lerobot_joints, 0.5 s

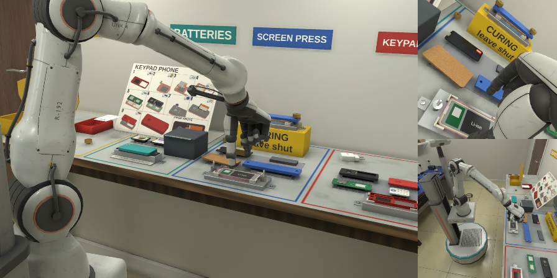R joints 37 6 109 16 36 -48, 571 -293 74, 2 -1 -100, 96 -27 2, 54, tips 21 15 178, 21 120 180, 9 62 105, -14 57 94, -30 55 84. Torso joints 382. Base. Camera -551 -468 463, 93 22 -29, 24 -97 2
{"j1.pos": 36.5, "j2.pos": 5.5, "j3.pos": 109.4, "j4.pos": 15.9, "j5.pos": 36.1, "j6.pos": -48.1, "grip.pos": 40, "thumb_x.pos": 21.1, "thumb_y.pos": 15.3, "thumb_z.pos": 178.2, "index_x.pos": 20.6, "index_y.pos": 120.3, "index_z.pos": 180.2, "middle_x.pos": 9.2, "middle_y.pos": 61.9, "middle_z.pos": 104.8, "ring_x.pos": -14.2, "ring_y.pos": 57.1, "ring_z.pos": 93.8, "little_x.pos": -30.3, "little_y.pos": 55.4, "little_z.pos": 84.2, "t1.pos": 381.8, "forward.pos": 0.0, "left.pos": 0.0, "turn_left.pos": 0.0}

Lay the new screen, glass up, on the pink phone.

{"j1.pos": 36.5, "j2.pos": 5.5, "j3.pos": 109.4, "j4.pos": 15.8, "j5.pos": 36.1, "j6.pos": -48.0, "grip.pos": 73, "thumb_x.pos": 21.3, "thumb_y.pos": -15.4, "thumb_z.pos": 175.6, "index_x.pos": 21.2, "index_y.pos": 148.1, "index_z.pos": 176.4, "middle_x.pos": 9.3, "middle_y.pos": 61.8, "middle_z.pos": 104.5, "ring_x.pos": -14.3, "ring_y.pos": 57.1, "ring_z.pos": 93.9, "little_x.pos": -30.0, "little_y.pos": 55.6, "little_z.pos": 83.7, "t1.pos": 381.8, "forward.pos": 0.2, "left.pos": 0.2, "turn_left.pos": 0.0}
